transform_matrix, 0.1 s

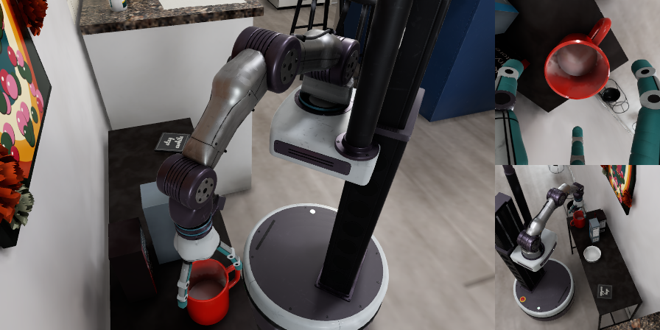R 114 479 150, 0 0 -100, -91 41 0, 119, tips 0 -69 123, 59 34 123, -59 34 123. Camera -130 755 728, 35 -66 -67, -88 -47 0
matrix: -0.413 -0.911 0.001 0.114 -0.911 0.413 -0.002 0.479 0.002 -0.002 -1.000 0.150; gripper: 0.119; thumb: 0.000 -0.069 0.123; index: 0.059 0.034 0.123; middle: -0.059 0.034 0.123

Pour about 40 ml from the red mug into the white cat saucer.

matrix: -0.413 -0.911 0.004 0.114 -0.911 0.413 -0.003 0.478 0.001 -0.005 -1.000 0.145
